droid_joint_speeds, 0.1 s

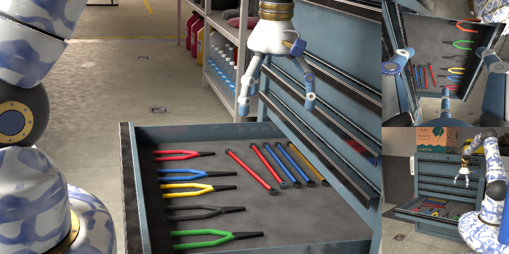R joints 40 27 8 92 -4 62 -122, 463 -269 309, 0 0 -100, -3 100 0, 130, tips 0 -73 147, 63 36 147, -63 36 147. Torso joints 277. Camera -369 -342 574, 90 24 -36, 27 -96 2

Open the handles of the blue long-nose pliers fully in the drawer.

[-0.24, 0.18, 0.06, 0.01, -0.08, -0.18, 0.18, 0.13, 0.000, 0.010, 0.000, -0.010, -0.006, 0.000, 0.010, -0.006, 0.000, 0.000]
